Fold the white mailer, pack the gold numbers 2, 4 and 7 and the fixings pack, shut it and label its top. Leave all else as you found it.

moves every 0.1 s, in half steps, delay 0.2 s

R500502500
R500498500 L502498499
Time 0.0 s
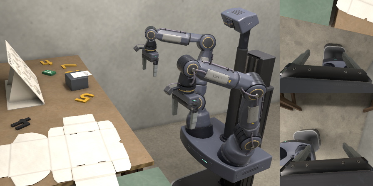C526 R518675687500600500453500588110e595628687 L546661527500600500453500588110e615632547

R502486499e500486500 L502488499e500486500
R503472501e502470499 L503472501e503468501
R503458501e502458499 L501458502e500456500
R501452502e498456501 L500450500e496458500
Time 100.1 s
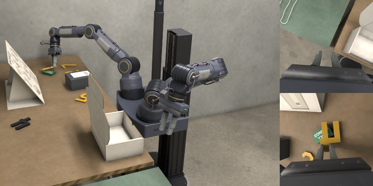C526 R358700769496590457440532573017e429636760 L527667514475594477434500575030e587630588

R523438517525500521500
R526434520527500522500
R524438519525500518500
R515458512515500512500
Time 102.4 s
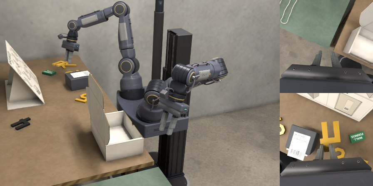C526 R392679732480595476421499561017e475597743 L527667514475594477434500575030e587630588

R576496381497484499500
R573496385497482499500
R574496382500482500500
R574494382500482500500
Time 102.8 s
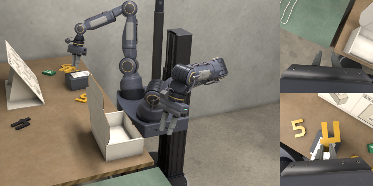C526 R407678707484595474415500552017e486595741 L527667514475594477434500575030e587630588

R574494382497484499500
R573494381497484499500
R571496382499482498500
R572496383499482498500
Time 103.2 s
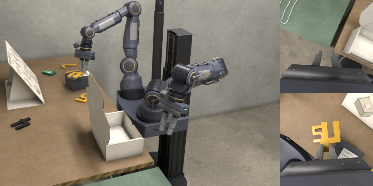C526 R423677683487595472409499541017e491596743 L527667514475594477434500575030e587630588

R573496381497482499500
R572494383497484499500
R573494381499484498500
R574494378499484498500e376514436
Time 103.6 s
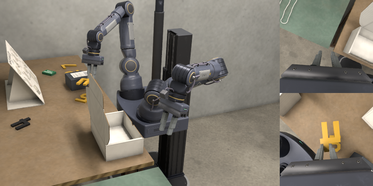C526 R436676662490595471405499531017e480596743 L527667514475594477434500575030e587630588

R569496381497484499500e387518413
R560498378497484499500e408520392
R553502373498482501500e430524374
R544504373498482501500
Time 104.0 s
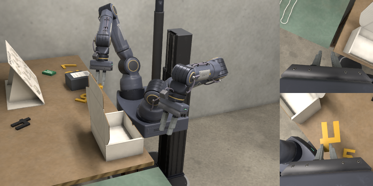C526 R453674633495595470402500518017e456599730 L527667514475594477434500575030e587630588

R539504371498484501500
R533504370500484500500
R534506367500484500500
R533506368497484499500
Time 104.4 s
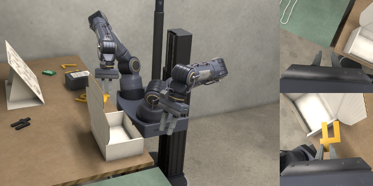C526 R463675606498595470400500505017e445605702 L527667514475594477434500575030e587630588

R534504367497484499500e518556375
R533504368498484501500
R531508373498484501500
R528516381496484502500
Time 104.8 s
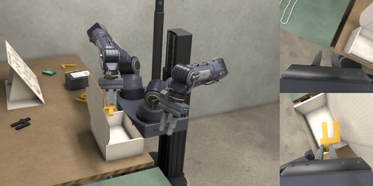C526 R471676579502595470400501494017e446615674 L527667514475594477434500575030e587630588

R520534408497488499500
R513554439497492499500
R502574470
R497588490
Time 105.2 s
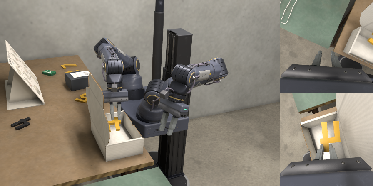C526 R477680558505595471401500485017e458629652 L527667514475594477434500575030e587630588

R496592500e476530492
R499584503
R499568503
R499548503
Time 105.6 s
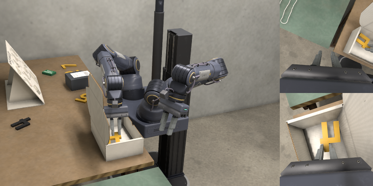C526 R478699554505595470401500483017e456636648 L527667514475594477434500575030e587630588

R499526503
hold
hold
hold
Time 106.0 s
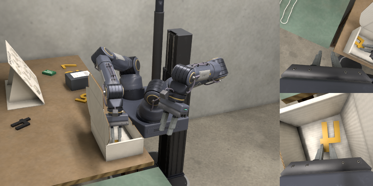C526 R478708554505595469401500483017e455639647 L527667514475594478434500575030e587630588

R499504503502500499514
hold
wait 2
R501504502500500500500
hold
